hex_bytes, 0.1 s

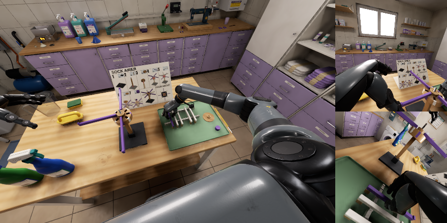R 19 653 476, 0 100 0, -96 0 -27, 16, tips 17 31 124, 25 63 125, 6 63 125, -13 40 67. L -480 338 269, 63 72 30, 27 16 -95, 96, tips 17 13 122, 29 -106 123, 6 -107 125, -18 -107 121. Base. Head -20 52. Camera 716, 0 78 62, 100 0 0

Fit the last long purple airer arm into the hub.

80180183A800800800D3F800800800800800800800800800800800800800800800800800800000800800800800800800800800800800800800800800800800800
